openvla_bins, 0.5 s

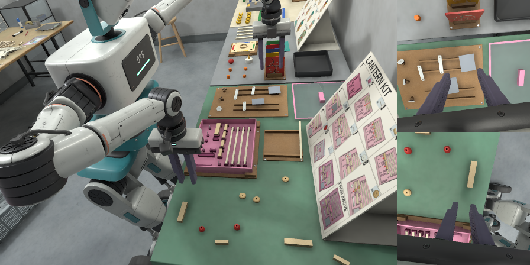R -31 128 794, 17 76 63, -96 0 27, 25. L 279 -260 1091, 16 77 62, 98 -3 -21, 58. Base. Camera 647, -16 -77 -62

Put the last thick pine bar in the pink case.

112 168 100 128 128 128 50 128 128 128 128 128 128 116 128 128 128
